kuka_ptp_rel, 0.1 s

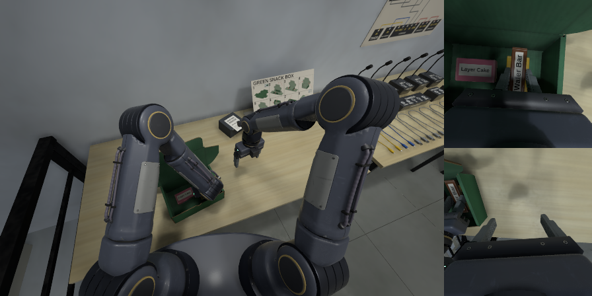R joints -12 38 -4 102 -24 45 3, 467 -152 163, 0 0 -100, 40 -92 0, 97. L joints -23 65 8 118 -108 50 153, 416 53 39, 46 20 -87, 40 -92 0, 33. Torso joints 570. Base. Head -5 52. Camera 48 -7 797, 61 -5 -79, -9 -100 0

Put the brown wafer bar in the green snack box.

L: PTP_REL {A1 0.01, A2 0.16, A3 -0.02, A4 -0.09, A5 -0.08, A6 0.01, A7 0.08}
L: GRIP(48.7)
